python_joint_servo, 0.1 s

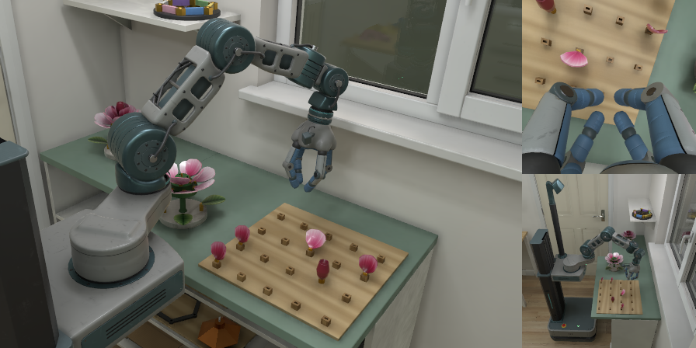R joints -25 47 38 80 9 74 -92, 573 -107 159, -21 4 -98, 49 87 -7, 27, tips 0 -23 157, 23 0 157, 0 23 158, -23 0 157. Torso joints 578. Base. Camera -416 -664 771, 73 51 -47, 59 -81 4
arm.servo_j([-0.435, 0.829, 0.655, 1.401, 0.163, 1.294, -1.600])
arm.gripper.move(0.027)
arm.move_thumb(0.000, -0.023, 0.157)
arm.move_index(0.023, 0.000, 0.157)
arm.move_middle(0.000, 0.023, 0.158)
arm.move_ring(-0.023, 0.000, 0.157)
torso.move(0.578)
base.move(0.000, 0.000, 0.000)

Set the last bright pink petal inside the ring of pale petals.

arm.servo_j([-0.457, 0.971, 0.706, 1.342, 0.139, 1.305, -1.541])
arm.move_middle(0.000, 0.023, 0.157)
arm.move_ring(-0.022, 0.000, 0.157)
